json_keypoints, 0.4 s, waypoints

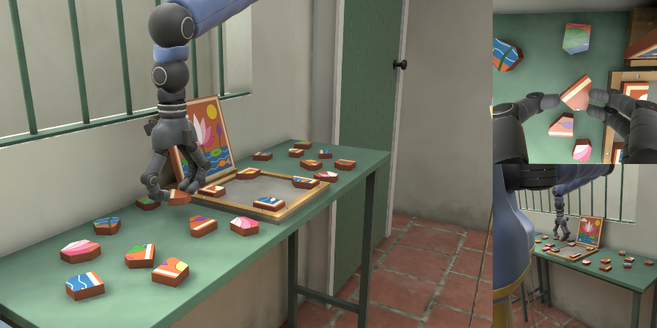R 837 -211 850, 1 0 -100, -69 -72 -1, 43, tips 0 -35 159, 15 30 160, -15 30 160. Base. Camera 753 712 1189, -7 -96 -28, -100 8 -2
{"arm": {"points": [835.5, -211.2, 969.8, 858.8, -188.2, 850.2, 815.4, -233.3, 849.4], "thumb": [0.0, -34.7, 158.9], "index": [15.2, 30.4, 160.0], "middle": [-15.2, 30.2, 159.9]}, "base": [0.0, 0.0, 0.000]}

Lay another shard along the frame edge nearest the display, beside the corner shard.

{"arm": {"points": [754.3, -315.9, 984.3, 777.2, -307.2, 864.4, 732.6, -323.5, 864.2], "thumb": [0.0, -27.8, 155.6], "index": [15.2, 24.4, 158.0], "middle": [-15.2, 25.3, 158.1]}, "base": [0.0, 0.2, 0.000]}
